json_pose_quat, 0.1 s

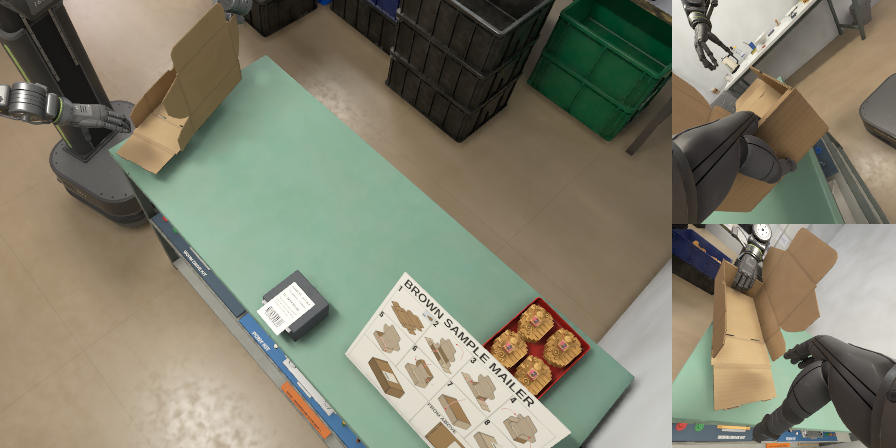R 512 -257 988, 9 11 -99, 63 77 14, 81, tips 12 -11 103, 18 88 105, 3 90 105, -11 90 102, -24 88 86. L 520 150 876, 0 -3 -100, 11 99 -3, 3, tips 13 -32 104, 17 -48 105, 3 -47 105, -10 -46 102, -24 -44 91. Base. Camera 1411 -714 2084, -22 43 -88, 85 52 4
{"right": {"position": [0.512, -0.257, 0.988], "rotation": [0.022, 0.334, 0.940, 0.069], "gripper": 0.081, "thumb": [0.012, -0.011, 0.103], "index": [0.018, 0.088, 0.105], "middle": [0.003, 0.090, 0.105], "ring": [-0.011, 0.090, 0.102], "little": [-0.024, 0.088, 0.086]}, "left": {"position": [0.520, 0.150, 0.876], "rotation": [0.001, -0.054, -0.998, 0.015], "gripper": 0.003, "thumb": [0.013, -0.032, 0.104], "index": [0.017, -0.048, 0.105], "middle": [0.003, -0.047, 0.105], "ring": [-0.010, -0.046, 0.102], "little": [-0.024, -0.044, 0.091]}, "base": [0.000, 0.000, 0.000]}

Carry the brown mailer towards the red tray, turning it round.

{"right": {"position": [0.511, -0.257, 0.988], "index": [0.018, 0.090, 0.105], "little": [-0.024, 0.088, 0.085]}, "left": {"rotation": [0.000, -0.054, -0.998, 0.016], "gripper": 0.000, "thumb": [0.014, -0.070, 0.079], "index": [0.016, -0.022, 0.090], "middle": [0.004, -0.035, 0.099], "ring": [-0.010, -0.042, 0.100], "little": [-0.023, -0.041, 0.090]}, "base": [0.002, 0.046, -0.076]}
